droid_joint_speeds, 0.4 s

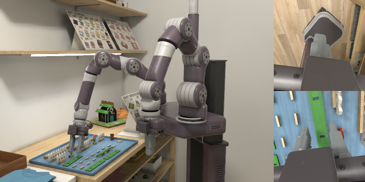R joints 10 50 13 99 67 19 -123, 499 -197 56, 22 26 -94, 75 -66 -1, 38. L joints 25 -10 47 112 1 30 3, 300 299 193, 0 0 -100, 48 -88 0, 0. Torso joints 749. Base. Camera 685 1184 550, -35 -93 -14, -93 36 -1

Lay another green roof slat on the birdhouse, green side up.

[-0.01, 0.00, 0.09, -0.06, 0.14, -0.02, -0.12, 0.60, 0.00, 0.00, 0.00, 0.00, 0.00, 0.00, 0.01, 1.00, 0.000, 0.000, 0.000, 0.000]
